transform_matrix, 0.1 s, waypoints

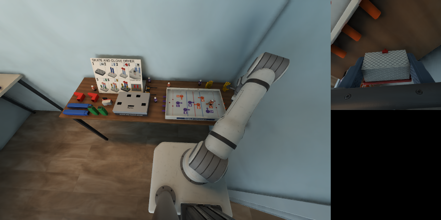R 540 -388 835, -14 -16 -98, 74 -67 0, 67. Base. Head 3 58. Camera -7 153 1584, 53 2 -85, 5 -100 0
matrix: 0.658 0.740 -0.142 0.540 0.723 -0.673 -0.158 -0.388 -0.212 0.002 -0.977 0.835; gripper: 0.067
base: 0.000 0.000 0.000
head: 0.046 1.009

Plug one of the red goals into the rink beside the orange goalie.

matrix: 0.816 0.547 -0.185 0.540 0.534 -0.837 -0.118 -0.375 -0.219 -0.002 -0.976 0.871; gripper: 0.058
